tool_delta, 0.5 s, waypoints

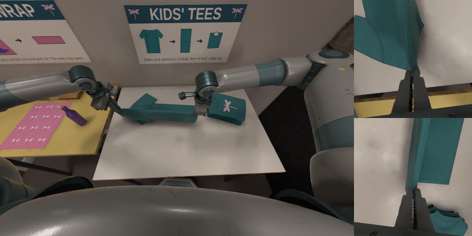R 107 530 386, 2 97 22, 7 -22 97, 3. L -337 529 416, 1 97 22, -6 22 -97, 4. Base. Head 3 56. Camera 668, 0 83 56, 100 0 0

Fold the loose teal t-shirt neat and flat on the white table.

R499440540481500500497 L500560541519501500498 B500500500
